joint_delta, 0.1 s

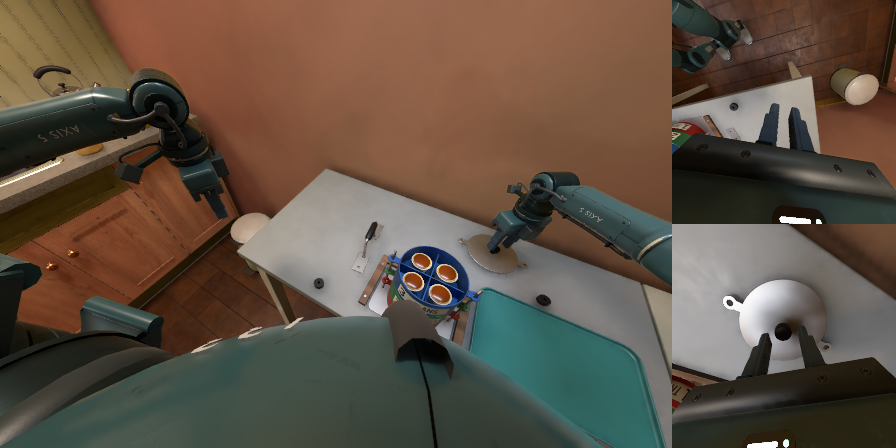R joints 71 34 -84 51 -100 77 -8, 588 -325 49, 0 -1 -100, 41 -91 1, 37. L joints 95 80 -88 123 -86 95 1, 355 338 237, -1 0 -100, 67 74 -1, 15. Torso joints 487. Base. Head 16 49. Camera 105 21 562, 63 18 -75, 27 -96 0

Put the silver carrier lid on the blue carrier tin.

R490491499485499488494500 B500500500
